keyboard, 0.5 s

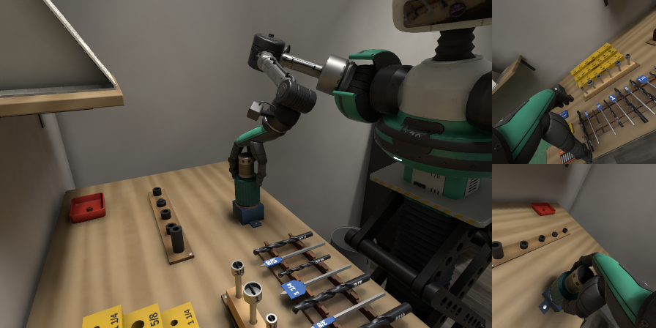R -3 275 615, -8 99 -8, -73 0 69, 54, tips 14 12 124, 23 82 125, 6 81 125, -10 43 56, -22 41 51. L 268 145 178, 0 100 0, 89 0 45, 96, tips 15 12 123, 21 -106 124, 4 -106 125, -13 -107 122, -28 -104 102. Base. Camera 1247, -1 37 93, 100 2 0

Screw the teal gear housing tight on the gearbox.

R> s1 k1 q28 z14 thumb 0 -11 0 index 1 10 0 middle 0 11 0 ring 0 0 2 little 0 -1 1
